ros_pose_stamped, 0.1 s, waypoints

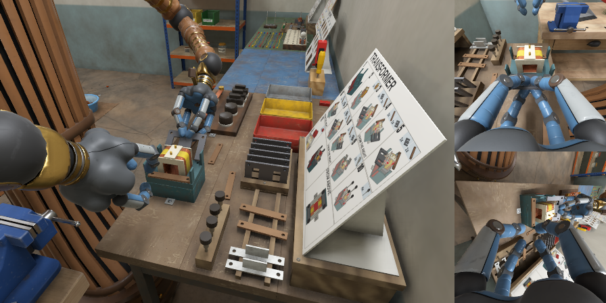R 477 -236 185, -6 71 -71, 66 56 50, 35, tips 0 -28 179, 27 0 179, 0 27 179, -27 0 179. L 452 37 120, 7 -88 -47, -68 -39 62, 8, tips 0 14 178, 13 1 178, -1 -14 178, -14 -1 178. Base. Camera 788 -573 542, -27 77 -58, 95 32 0
right_pose: {position: {x: 0.4765, y: -0.2363, z: 0.1851}, orientation: {x: -0.317, y: -0.867, z: -0.348, w: 0.162}}
right_gripper: {position: 0.0354}
right_thumb: {thumb_x: 0.0000, thumb_y: -0.0275, thumb_z: 0.1789}
right_index: {index_x: 0.0275, index_y: 0.0001, index_z: 0.1789}
right_middle: {middle_x: -0.0001, middle_y: 0.0275, middle_z: 0.1787}
right_ring: {ring_x: -0.0269, ring_y: 0.0002, ring_z: 0.1791}
left_pose: {position: {x: 0.4522, y: 0.0371, z: 0.1196}, orientation: {x: 0.804, y: -0.296, z: 0.217, w: 0.467}}
left_gripper: {position: 0.0081}
left_thumb: {thumb_x: 0.0000, thumb_y: 0.0138, thumb_z: 0.1780}
left_index: {index_x: 0.0129, index_y: 0.0010, index_z: 0.1779}
left_middle: {middle_x: -0.0010, middle_y: -0.0139, middle_z: 0.1778}
left_ring: {ring_x: -0.0138, ring_y: -0.0012, ring_z: 0.1779}
base: {forward: 0.0000, left: 0.0000, turn_left: 0.000}

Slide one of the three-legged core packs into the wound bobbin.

right_pose: {position: {x: 0.4766, y: -0.2362, z: 0.1851}, orientation: {x: -0.317, y: -0.867, z: -0.348, w: 0.162}}
right_gripper: {position: 0.0348}
right_thumb: {thumb_x: 0.0000, thumb_y: -0.0269, thumb_z: 0.1787}
right_index: {index_x: 0.0278, index_y: 0.0000, index_z: 0.1793}
right_middle: {middle_x: -0.0003, middle_y: 0.0278, middle_z: 0.1790}
right_ring: {ring_x: -0.0268, ring_y: 0.0001, ring_z: 0.1791}
left_pose: {position: {x: 0.4513, y: 0.0439, z: 0.0886}, orientation: {x: 0.805, y: -0.296, z: 0.217, w: 0.467}}
left_gripper: {position: 0.0000}
left_thumb: {thumb_x: -0.0010, thumb_y: 0.0068, thumb_z: 0.1740}
left_index: {index_x: 0.0039, index_y: -0.0060, index_z: 0.1729}
left_middle: {middle_x: 0.0060, middle_y: -0.0038, middle_z: 0.1718}
left_ring: {ring_x: -0.0027, ring_y: 0.0068, ring_z: 0.1710}
base: {forward: 0.0002, left: 0.0000, turn_left: 0.000}
